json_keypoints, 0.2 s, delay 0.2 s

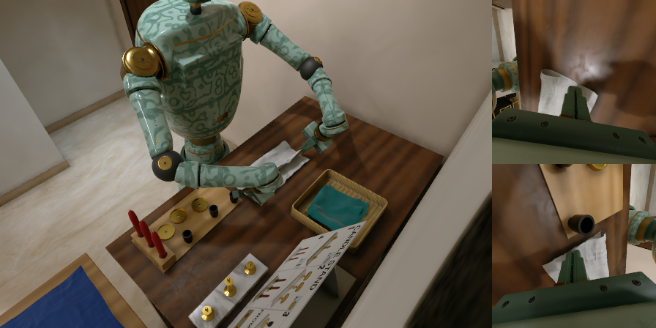R 430 -148 41, -48 14 -87, -87 5 49, 2. L 445 162 44, -48 -3 -88, 88 -3 -48, 2. Base. Camera 897 -651 897, -48 50 -72, 74 67 -2
{"right": {"points": [487.3, -165.6, 145.0, 439.4, -149.0, 35.7, 420.3, -147.9, 46.4]}, "left": {"points": [502.9, 165.2, 148.5, 454.5, 161.1, 38.3, 435.4, 161.9, 48.8]}, "base": [0.0, 0.0, 0.000]}

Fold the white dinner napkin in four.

{"right": {"points": [491.9, -165.5, 141.9, 443.7, -149.1, 32.5, 421.9, -147.8, 45.2]}, "left": {"points": [506.3, 165.0, 144.8, 456.1, 161.0, 35.3, 436.7, 161.8, 46.5]}, "base": [0.1, 0.0, 0.000]}
